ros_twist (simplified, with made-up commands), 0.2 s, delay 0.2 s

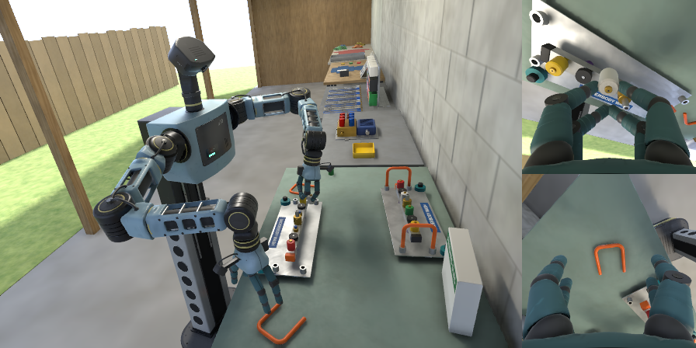R 459 -416 1020, 0 1 -100, -91 42 0, 112, tips 18 -65 131, 19 65 131, -19 65 131, -19 -65 131. L 414 92 986, -16 -13 -98, 65 -76 -1, 21, tips 19 18 130, 19 -19 131, -19 -5 126, -19 5 127. Base. Camera 797 -918 1607, -44 79 -43, 89 43 -12

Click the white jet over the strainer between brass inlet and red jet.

right_twist: {linear: {x: 0.000, y: 0.000, z: 0.000}, angular: {x: 0.00, y: 0.00, z: 0.00}}
right_gripper: {position: 0.112}
right_thumb: {thumb_x: 0.000, thumb_y: 0.000, thumb_z: 0.000}
right_index: {index_x: 0.000, index_y: 0.000, index_z: 0.000}
right_middle: {middle_x: 0.000, middle_y: 0.000, middle_z: 0.000}
right_ring: {ring_x: 0.000, ring_y: 0.000, ring_z: 0.000}
left_twist: {linear: {x: -0.025, y: -0.177, z: -0.005}, angular: {x: -0.01, y: 0.00, z: 0.27}}
left_gripper: {position: 0.006}
left_thumb: {thumb_x: 0.000, thumb_y: 0.000, thumb_z: 0.000}
left_index: {index_x: 0.000, index_y: 0.000, index_z: 0.000}
left_middle: {middle_x: 0.000, middle_y: 0.000, middle_z: 0.000}
left_ring: {ring_x: 0.000, ring_y: 0.000, ring_z: 0.000}
cmd_vel: {linear: {x: 0.000, y: 0.000}, angular: {z: 0.00}}
